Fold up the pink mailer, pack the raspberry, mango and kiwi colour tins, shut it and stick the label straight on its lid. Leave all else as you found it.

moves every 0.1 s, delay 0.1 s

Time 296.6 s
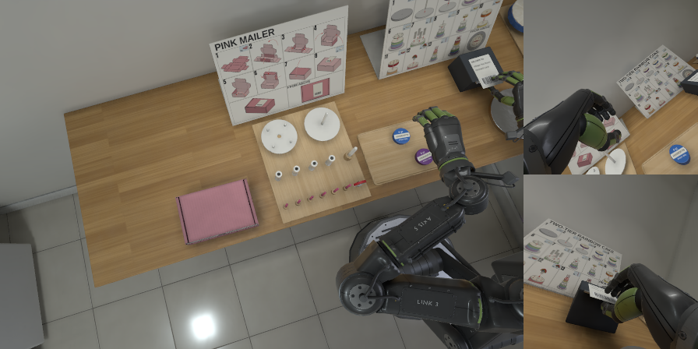C577 R694745380463556574499420560016t515530624i521560625m504562625r488562621l473563609e776702310 L603689319497585552509552415029t515475624i521431625m504431625r488430622l472428609e551682224

Rt500504500i500495500m500496500r500496500l500495500
Ri500494500m500495500r500496500l500494500
Rt499504500i500494500m500495500r500496500l500494500
Rt499504500m500495500r500496500
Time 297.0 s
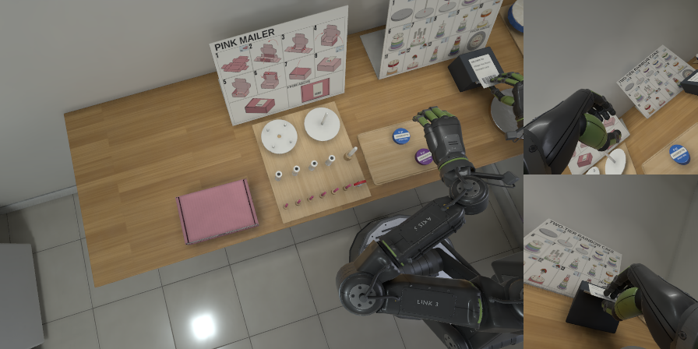C577 R694746380463556574499420560005t515534624i521553626m504556625r488557621l473555610e776702310 L603689319497585552509552415029t515475624i521431625m504431625r488430622l472428609e551682224

Rt500504500m500499500r500495500
Rt502513496i499492497m500497498r500498499l500496500
Rt504527488i499486493m501493496r500496498
Rt505536480i498481490m501490494r501493497
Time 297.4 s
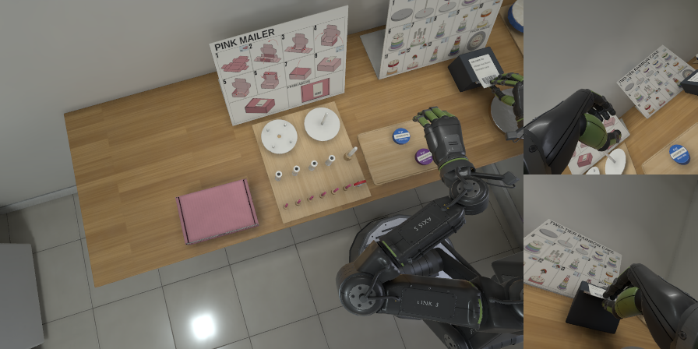C577 R694745380463556575499419559000t515537624i521549625m504555625r487556622l472551610e776702310 L603689319497585552509552415029t515475624i521431625m504431625r488430622l472428609e551682224

Rt505533482
Rt504533482i495481490m500488494r501493497
Rt505532483l501499499
hold
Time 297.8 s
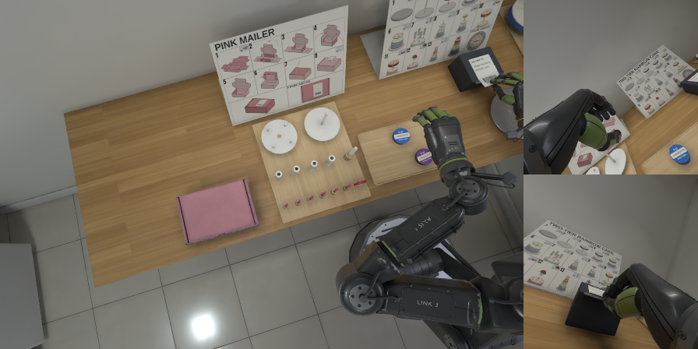C577 R694744380463555575499419559000t514540623i521549625m504554625r487556622l472549609e776702310 L603689319497585552509552415029t515475624i521431625m504431625r488430622l472428609e551682224

R502502499
R503494496e503493501
R504484493
R505476487i498479489m501491495
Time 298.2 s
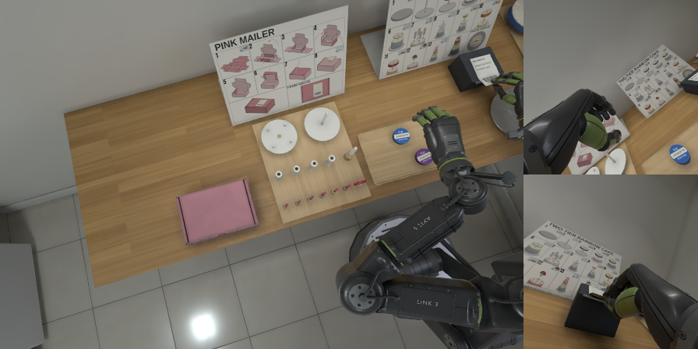C577 R695742379464556575498419559000t515541623i521549625m503552624r488553620l472549609e778700310 L603690320497586552509552415029t515475624i521431625m504431625r488430622l472428609e551682224

R505471484
R505470482t506529484i498477488r500500501
R505469483
R505467484e513483494
